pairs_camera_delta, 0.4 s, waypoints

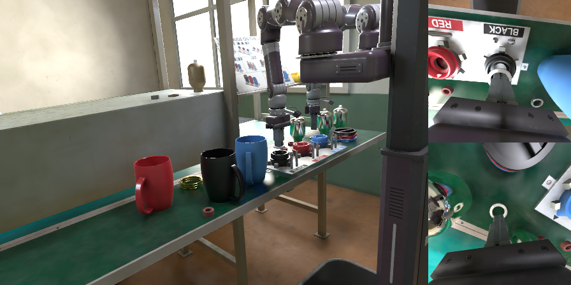R 535 -81 1620, 9 97 25, -17 26 -95, 0. L 269 7 1251, 10 96 25, -81 22 -54, 4. Base. Camera 1197, -9 -96 -25

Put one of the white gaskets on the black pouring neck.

R: position x=-1 y=+0 z=+0 grip=+1 | L: position x=+2 y=+13 z=+2 rotation rx=+0.1 ry=-0.4 rz=-0.1 grip=+3 | base forward=+0 left=+0 turn_left=+0.0
